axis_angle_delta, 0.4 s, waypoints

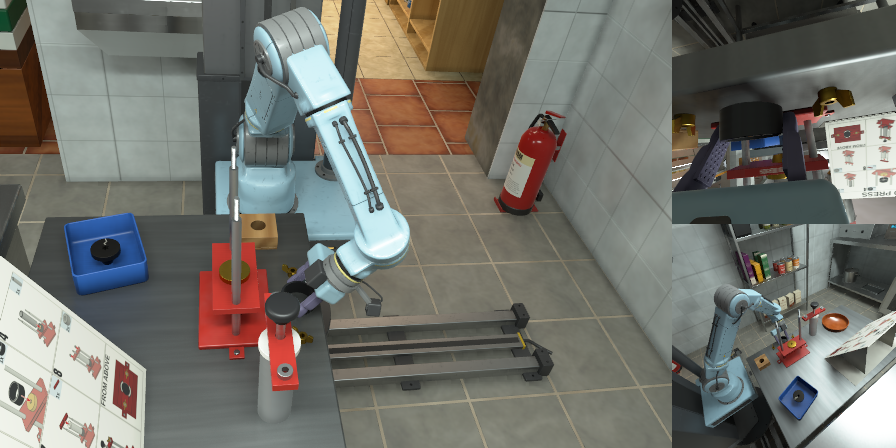R 510 28 29, 1 -62 -79, 100 3 -1, 57. Camera 1186 -103 804, -74 19 -65, 16 98 11

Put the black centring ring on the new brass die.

position: -0.1 -1.1 7.3; rotation: 0.19 -0.03 -0.98 0.1; gripper: 4.8
